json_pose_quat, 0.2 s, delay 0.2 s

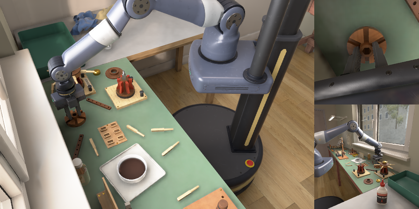R 633 249 31, 0 0 -100, -82 -58 0, 26. Base. Camera 302 968 833, 1 -70 -72, -100 -2 1
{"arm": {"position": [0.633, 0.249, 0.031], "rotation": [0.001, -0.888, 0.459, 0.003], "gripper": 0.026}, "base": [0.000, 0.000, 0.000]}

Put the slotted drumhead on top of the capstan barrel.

{"arm": {"position": [0.623, 0.241, 0.072], "rotation": [0.001, -0.893, 0.449, 0.001], "gripper": 0.000}}
